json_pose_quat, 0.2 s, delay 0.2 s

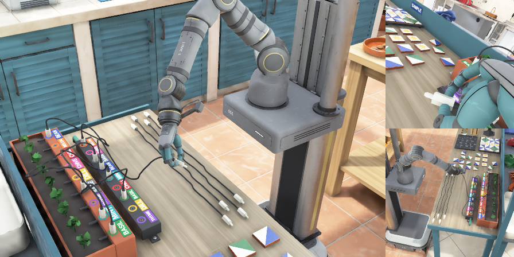R 511 174 127, -9 44 -89, 86 49 15, 4, tips 14 25 91, 17 46 92, 5 37 55. Base. Camera 954 982 841, -44 -72 -54, -85 52 0
{"arm": {"position": [0.511, 0.174, 0.127], "rotation": [0.154, -0.474, -0.849, -0.176], "gripper": 0.004, "thumb": [0.014, 0.025, 0.091], "index": [0.017, 0.046, 0.092], "middle": [0.005, 0.037, 0.055]}, "base": [0.000, 0.000, 0.000]}

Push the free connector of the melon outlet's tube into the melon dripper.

{"arm": {"position": [0.561, 0.109, 0.185], "rotation": [-0.023, -0.468, -0.868, -0.166], "gripper": 0.000, "thumb": [0.015, 0.032, 0.087], "index": [0.017, 0.037, 0.087], "middle": [0.005, 0.038, 0.052]}}
